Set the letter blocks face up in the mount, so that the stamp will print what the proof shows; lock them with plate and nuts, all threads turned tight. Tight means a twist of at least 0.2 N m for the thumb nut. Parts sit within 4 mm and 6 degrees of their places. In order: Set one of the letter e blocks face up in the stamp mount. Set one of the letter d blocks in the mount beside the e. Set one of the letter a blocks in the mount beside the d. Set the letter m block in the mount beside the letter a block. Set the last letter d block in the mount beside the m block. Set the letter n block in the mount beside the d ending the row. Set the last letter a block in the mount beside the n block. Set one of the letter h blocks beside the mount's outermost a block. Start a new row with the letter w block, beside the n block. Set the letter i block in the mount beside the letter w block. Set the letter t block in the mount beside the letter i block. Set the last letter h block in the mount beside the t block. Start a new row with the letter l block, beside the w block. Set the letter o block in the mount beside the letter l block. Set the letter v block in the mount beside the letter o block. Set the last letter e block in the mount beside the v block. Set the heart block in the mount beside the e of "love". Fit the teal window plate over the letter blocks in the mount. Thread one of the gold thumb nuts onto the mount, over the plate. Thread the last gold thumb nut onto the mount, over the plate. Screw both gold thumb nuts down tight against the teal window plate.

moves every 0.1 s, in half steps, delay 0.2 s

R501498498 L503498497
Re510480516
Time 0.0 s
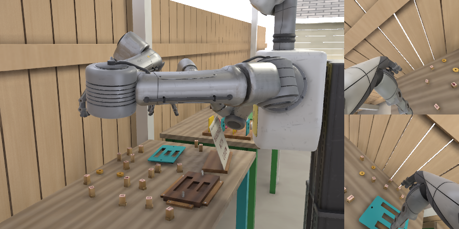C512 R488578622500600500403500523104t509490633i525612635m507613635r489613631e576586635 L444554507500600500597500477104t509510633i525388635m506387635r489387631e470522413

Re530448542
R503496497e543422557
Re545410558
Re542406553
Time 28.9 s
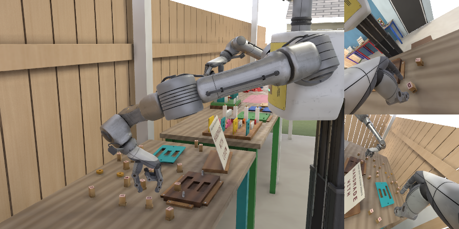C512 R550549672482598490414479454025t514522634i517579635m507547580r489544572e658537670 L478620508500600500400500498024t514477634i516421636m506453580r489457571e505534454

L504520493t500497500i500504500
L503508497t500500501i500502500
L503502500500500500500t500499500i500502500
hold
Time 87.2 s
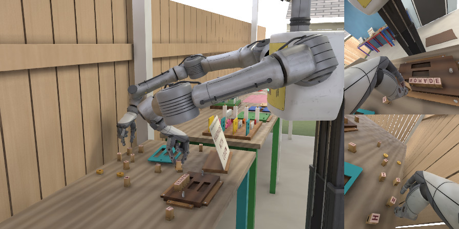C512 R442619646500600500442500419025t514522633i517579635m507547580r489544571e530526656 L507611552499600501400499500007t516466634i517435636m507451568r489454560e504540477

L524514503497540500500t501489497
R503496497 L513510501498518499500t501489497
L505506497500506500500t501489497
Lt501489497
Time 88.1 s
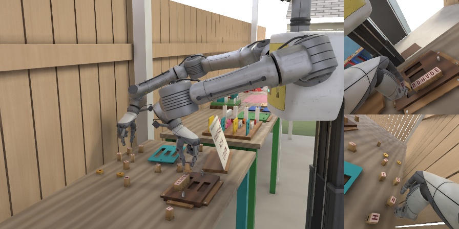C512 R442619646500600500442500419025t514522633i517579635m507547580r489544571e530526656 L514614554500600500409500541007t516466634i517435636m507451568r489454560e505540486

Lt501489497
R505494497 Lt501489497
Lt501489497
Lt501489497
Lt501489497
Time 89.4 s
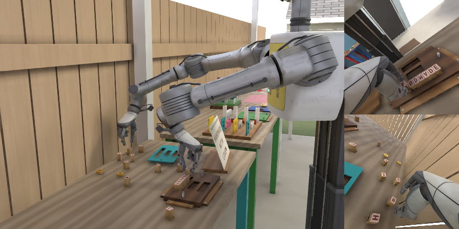C512 R442619645500600500442500419025t514522633i517579635m507547580r489544571e530526656 L514620554492600503408492537006t516465634i517434636m507451568r489454560e506543484

L505506497t500489497
L507502495t500489497
L507500495t501489497
Lt501489497
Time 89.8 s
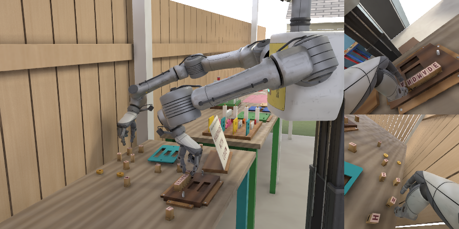C512 R442619645500600500442500419025t514522633i517579635m507547580r489544571e530526656 L514623554492600504408491538007t516466634i517435636m507451568r489454560e506544483

L501500498498500496500t500489497
L497502500495500490500t500489497
L494504500495500488500t500489497
L496504499496500489500t500489497
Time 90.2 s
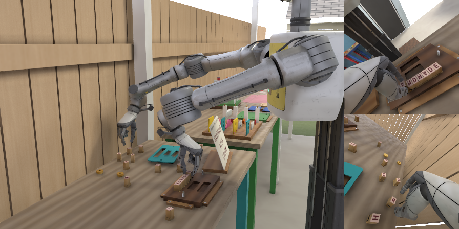C512 R442619645500600500442500419025t514522633i517579635m507547580r489544571e530526656 L514623553493600503408493538007t516466634i517435636m507451567r489454560e506545483

L497504497497500495500t500488497
L498502496t500488497
L501502496t500488497
L503502497t500488497
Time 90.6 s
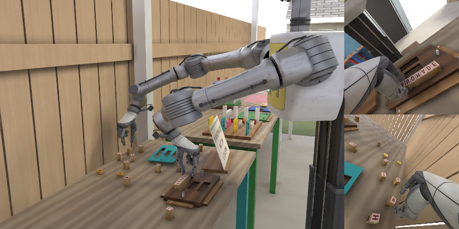C512 R442619645500600500442500419025t514522633i517579635m507547580r489544571e530526656 L513624553500600500407500538007t516466634i517435636m507451567r489454560e507546487

Lt500488497
L501500498t500488497
Lt500488497
Lt500488496
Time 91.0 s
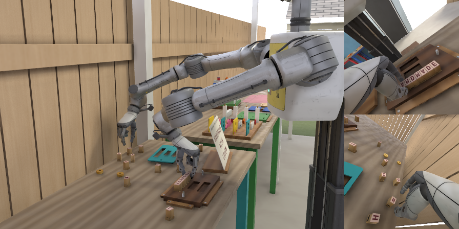C512 R442619645500600500442500419025t514522633i517579635m507547580r489544571e530526656 L513625553500600500407500538007t516466634i517435636m507451567r489454560e508546487

R503498497 Lt500491497i501508497
R504504495t500504501i499496501 Lt500497499i500503499
R507512492 L503498497t500501500i500499500
R511524488500502500500i500496500 L503496497
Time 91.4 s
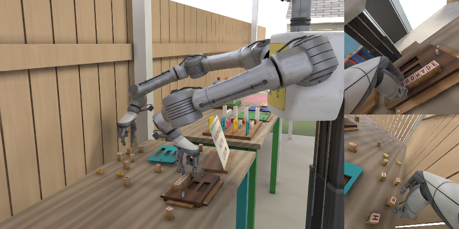C512 R442620645500600500442500419024t514523634i517578635m507547580r489544571e530526656 L513625553499600500407500538007t516466634i517434635m507451567r489454560e508546487

R512532486t500505499i500494498 Lt500501500
R509528489t500501500i500499500 Li500499500
R505518494i500501500 Lt500503500i500497500
Lt499506500i499493500m500501503r500501503
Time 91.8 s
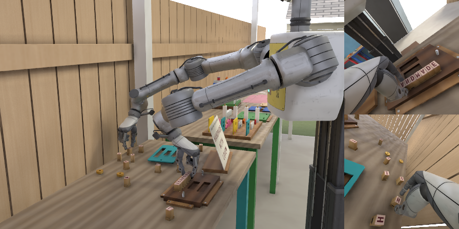C512 R444625644500600500441500419016t515528634i516573635m507547580r489544571e530529655 L513625553499600500407500538010t516468634i517433636m507451567r489454560e507546487

R503500497 Lt499508500i500491500m500501505r500502506
Lt499508500i500491500m500501508r500503507
Lt499504500m500501507r500501506
Lm500500506r500500505
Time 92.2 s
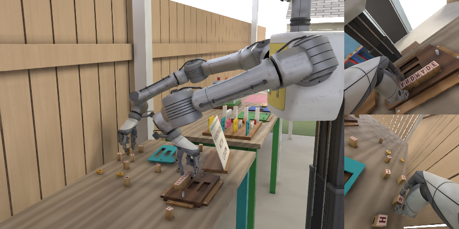C512 R444627643500600500441500419018t515527634i517575635m507547580r489544571e530531655 L513625553499600500407500538020t514475634i516425636m507453572r489456565e507546487

Rt501503500i500499500 Lm500500504
Rt501506500i500496500 Lr500500502
hold
Rt501505500i500496500
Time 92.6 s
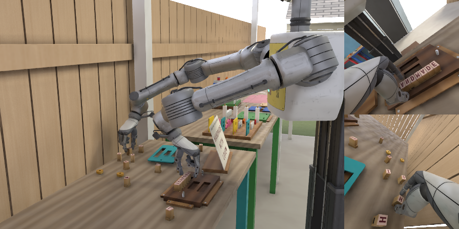C512 R444627644500600500441500419015t515529634i517573635m507547580r489544571e530531654 L513625553499600500407500538025t514478634i516420636m507453579r489456571e507546487

Rt501504500i500496500
Rt501504500i500496500
Rt501504500i500495500
Rt500502499i500498499
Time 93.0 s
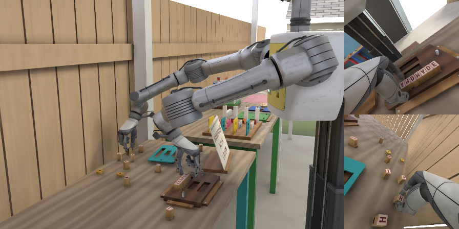C512 R444627644500600500441500419008t516534634i517569635m507547580r489544571e530531654 L513625553499600500407500538025t514478634i516420636m507453580r489456571e507546487

Rt500506498i500494498m500500498r500500499
Rt501510497i502490497m500500496r500500497
R504494495t501511497i502490497 L501496498
R504480495t501511497i502490497m500500497r500500497 L501484498
R504462495t501511497i501490497m500500497r500500497 L503464497e492478501
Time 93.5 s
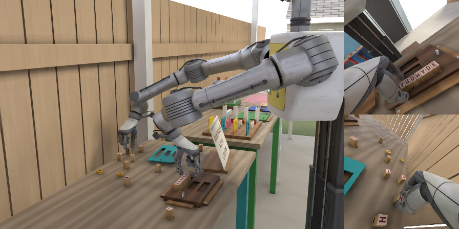C512 R444627644500600500441500419006t516535634i517567635m507547578r489544570e530531654 L513625553499600500407500538025t514478634i516420636m507453580r489456571e507546487

R508432491500496500500t501511497m500500497r500500497e504454514 L503434497e485460492
R516412482500490500500t501511497m500500497r500501497e510438522 L502416491500496500500e482452484
R537426458500476500500t501511497m500500497r500501497e514448523 L505432470500484500500
R558458431500460500500t501511496m500500497r500501497e512468516 L505460440500466500500
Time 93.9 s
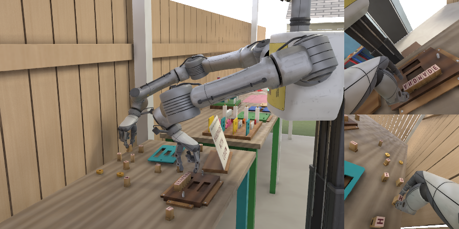C512 R444618643500600500443500418005t516536634i517567635m507547574r489544565e532521659 L513615553499600500407499538025t514478634i516420636m507453580r489456571e505539484

R576482407500448500500t501511496m500500497r500501497e511484512 L505486400500444497500
R585492394498440499500t501511497m500500497e506492505 L506496369501424498500
R591498388498436499500t500511497m500501498r500501498e497498497 L509500348501414498500
R592496389498434499500t500511497m500501498r500501499e488500489 L510500343501410498500
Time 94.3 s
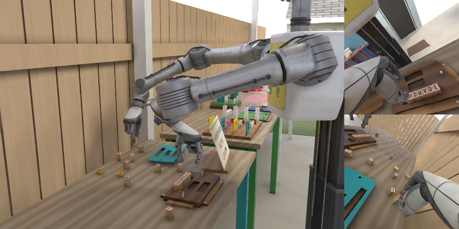C512 R454610631499600500464500407005t516536634i517567635m507548570r489545562e535515663 L514608542499600500401499516025t514478634i516420636m507453580r489456571e504536467

R594498391498434499500t500511497e480500483 L513500343500408497500
R592498392500434497500t500511497 L512500348500410497500
R594500391500434497500t500511497 L511500360500418500500
R591500391500436500500t500511497 L508500382500432500500
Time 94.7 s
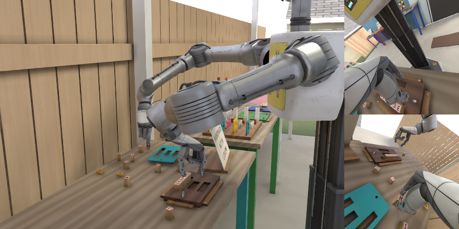C512 R475610606499600500515500401006t516536634i517567635m507549567r489546560e534513662 L516608507500600500415500447025t514478634i516420636m507453580r489456571e524532414

R592500392498436499500t500511497e456508453 L506500423500456500500
R591500394498436499500t500511497e448506441 L503500460500476500500
R588500394498436499500t500511497 L501500487
R588502397500436500500t500511497
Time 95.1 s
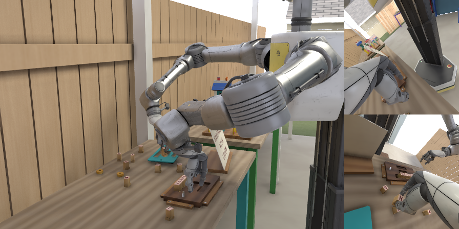C512 R494610584499600500557500418006t516536634i517567635m507549567r489546560e526513654 L517608486500600500445500417025t514478634i516420636m507453580r489456571e541526396

R580506406500442500500t500511497e448518425
R570510420501452498500t500511497e453518424 L503498500500500500500
R549512447500470497500t500511497e468520443
R527512473498484499500t500511497
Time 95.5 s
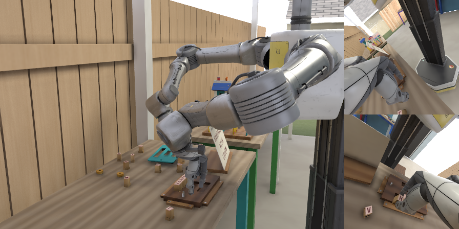C512 R509611565499600500584501446006t516536634i517567635m507549567r489546560e518515643 L517608485500600500446500416025t514478634i516420636m507453580r489456571e542526396

R509508492t500511497
Rt500511497
R503500503500500500500t500511497
Rt500511497 L502498501
